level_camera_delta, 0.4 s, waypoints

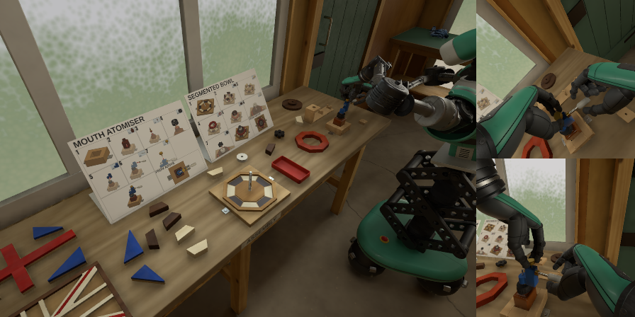R 577 655 1274, -74 63 -23, -58 -41 70, 15, tips 15 26 124, 15 68 126, 6 44 74, -10 40 66, -22 40 60. L 534 626 1234, -1 100 -1, 54 -1 -84, 12, tips 16 -33 124, 24 -60 125, 6 -60 125, -10 -40 61, -21 -39 55. Base. Camera 789, 1 63 78, 100 -1 0

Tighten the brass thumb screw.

R500499501500499500499t501499500i500500500m500500500r500500500l500500500 L499500500501590499488t500487496i499507498m500506497r500499496l500500498 B500500500
